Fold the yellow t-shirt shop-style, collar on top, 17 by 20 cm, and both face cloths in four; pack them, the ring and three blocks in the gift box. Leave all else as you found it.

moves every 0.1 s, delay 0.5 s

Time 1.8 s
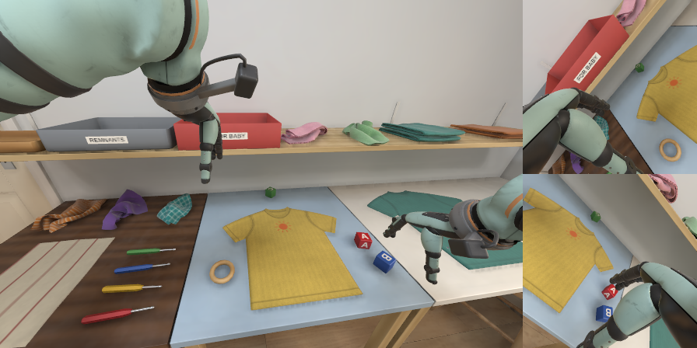C527 R571571308500600500494500600081t513490603i518589604m503590605e631548242 L479531318500600500506500400080t513510603i518411604m503410605e415515270 E496510

hold
hold
hold
hold
hold
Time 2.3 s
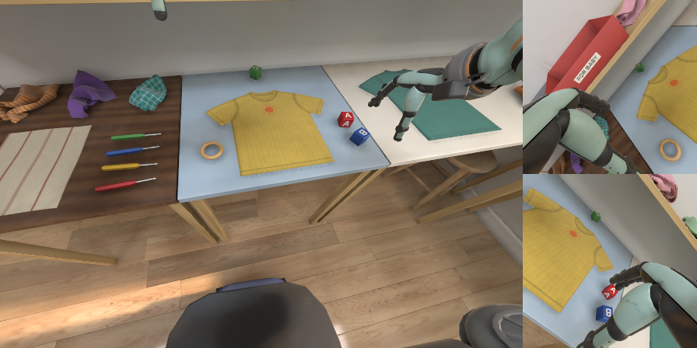C561 R564558319500600500486500599081t513490603i518589604m503590605e628535258 L472518321500600500514500401080t513510603i518411604m503410605e411502270 E492544

hold
B500499500
B502491502
B505478505
B507465509
B510454511
R506501500 B512447512
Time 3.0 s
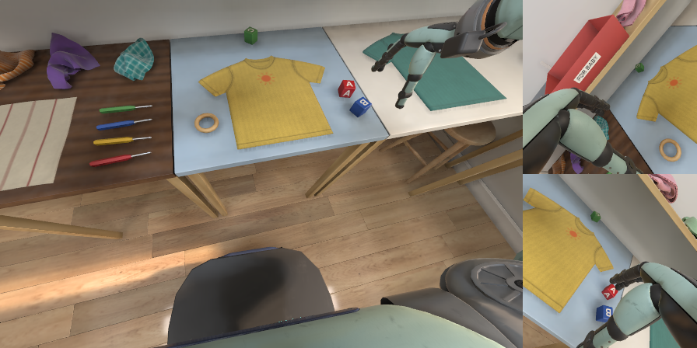C566 R563556321500600500485500599081t513490603i518589604m503590605e628534261 L470516322500600500515500401080t513510603i518411604m503410605e411500270 E491549

B512443513
B512443514
B511447513
B510455511
B507467508
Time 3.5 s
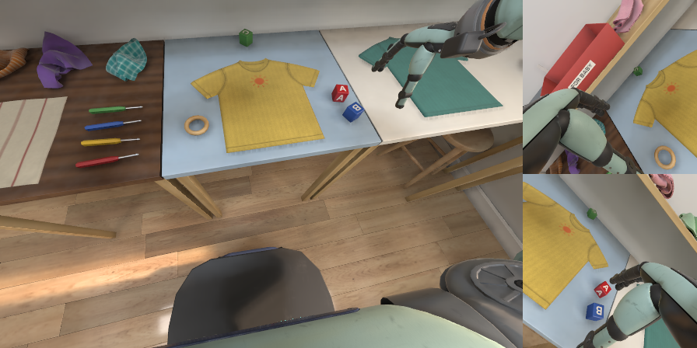C565 R564556321500600500485500599081t513490603i518589604m503590605e631534263 L471516323500600500515500401080t513510603i518411604m503410605e414500271 E491549

B504480504
hold
hold
hold
hold
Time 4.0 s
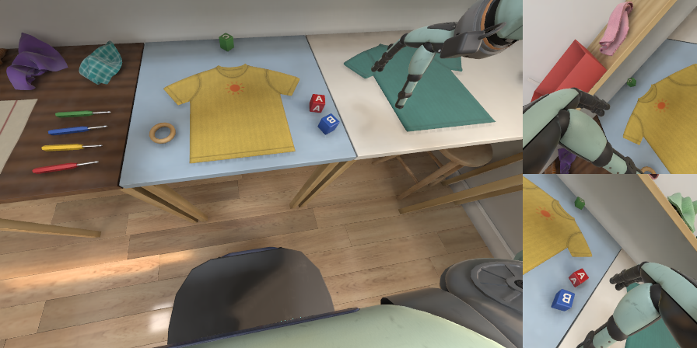C566 R563556321500600500485500599081t513490603i518589604m503590605e628534261 L470516322499600500515500401080t513510603i518411604m503410605e410500270 E491549

hold
hold
hold
hold
hold
